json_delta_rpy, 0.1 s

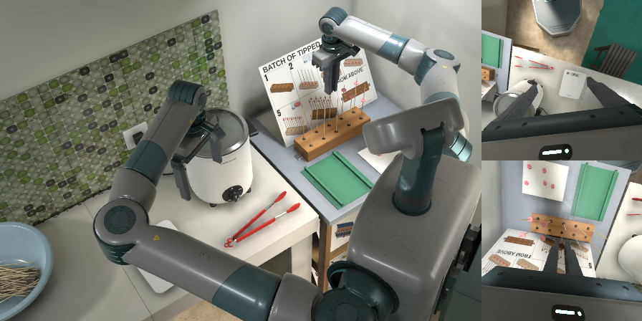R 531 -682 219, 0 0 -100, 39 92 0, 14. L 577 -38 411, 0 0 -100, 0 100 0, 128. Base. Camera -92 690 1518, 41 -54 -74, -85 -53 -8

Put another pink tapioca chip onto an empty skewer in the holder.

{"right": {"position": {"x": -0.4, "y": 1.0, "z": -2.0}, "grip": 0.08}}
